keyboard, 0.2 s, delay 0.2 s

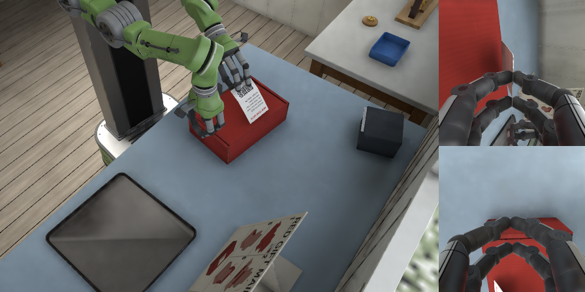R -30 841 689, 0 100 0, -68 0 73, 0, tips 19 -8 146, 18 5 146, -18 7 146, -18 -6 146. L 69 810 825, 46 57 -68, 31 -82 -48, 0, tips 18 7 146, 18 -6 146, -18 -5 146, -18 7 146. Base. Camera 976, 1 80 60, 100 -1 0

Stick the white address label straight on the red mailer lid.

L> a7 f16 w6
